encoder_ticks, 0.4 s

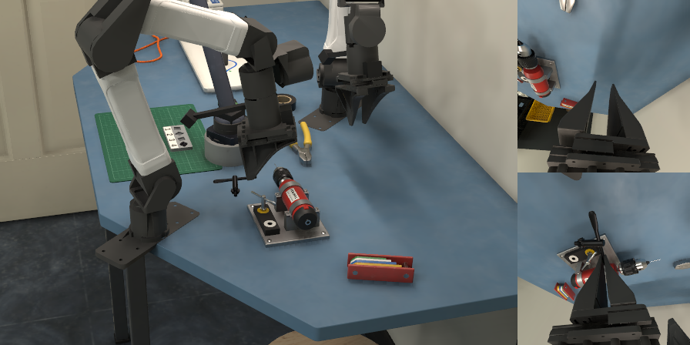R joints 63 -16 128 60 99 25, 151 -134 74, 19 5 -98, -60 80 -8, 4. L joints 51 -9 113 57 96 15, 233 94 117, 27 -18 -95, 57 82 1, 24. Camera 943 -1187 846, -51 70 -50, 80 60 1
2767,1864,3507,2735,3171,2336,4,2630,1951,3334,2700,3136,2223,24

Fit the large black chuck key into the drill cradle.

2418,1857,3518,2725,2871,2087,0,2630,1951,3334,2700,3136,2223,24
